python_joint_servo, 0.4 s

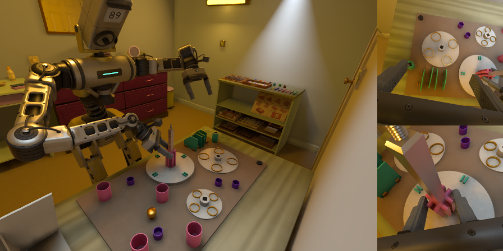R joints 64 33 -87 115 29 -54 -127, 458 16 93, 56 49 -67, 66 -75 0, 44. L joints 91 70 -69 128 78 -84 -133, 440 248 289, 56 -10 -82, -17 -99 0, 110. Torso joints 389. Base. Camera 883 -454 547, -52 72 -46, 79 61 6
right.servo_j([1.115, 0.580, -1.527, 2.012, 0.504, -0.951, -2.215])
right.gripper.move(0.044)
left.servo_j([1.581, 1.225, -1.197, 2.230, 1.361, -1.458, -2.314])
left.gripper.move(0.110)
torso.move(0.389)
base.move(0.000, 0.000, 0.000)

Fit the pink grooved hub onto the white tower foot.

right.servo_j([1.108, 0.580, -1.530, 2.007, 0.493, -0.945, -2.212])
right.gripper.move(0.054)
left.servo_j([1.566, 1.217, -1.206, 2.241, 1.339, -1.448, -2.296])
